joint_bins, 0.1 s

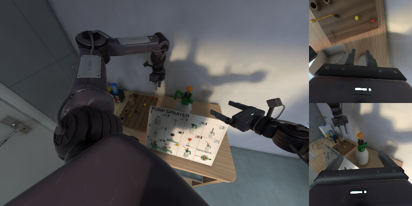R joints 104 40 -118 106 0 11 -89, 536 75 346, 25 89 -37, 96 -27 0, 110. L joints 121 64 -128 82 -82 14 26, 494 463 252, 1 0 -100, 98 19 1, 31. Torso joints 843. Base. Head 48 48. Camera 109 61 712, 44 50 -75, 75 -67 0

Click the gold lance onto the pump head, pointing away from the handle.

128 128 128 128 128 128 128 255 126 140 131 134 127 120 161 72 128 128 128 128 128 128
